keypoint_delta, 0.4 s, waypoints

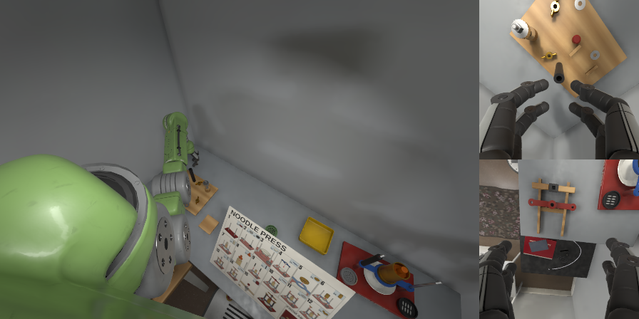R 576 599 -186, 0 100 0, 46 0 89, 126, tips 18 -74 147, 18 74 147, -18 74 147, -18 -74 147. L -253 722 580, 0 100 0, -98 0 -19, 29, tips 18 23 147, 18 -22 147, -18 -22 146, -18 23 147. Base. Head 28 50. Camera 865, 0 77 64, 100 0 0

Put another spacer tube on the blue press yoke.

R500500500500500500500500500i500500500m500500500r500500500 L502549497504500500495500499t500499500i500501500m500500500r500499500 E499500
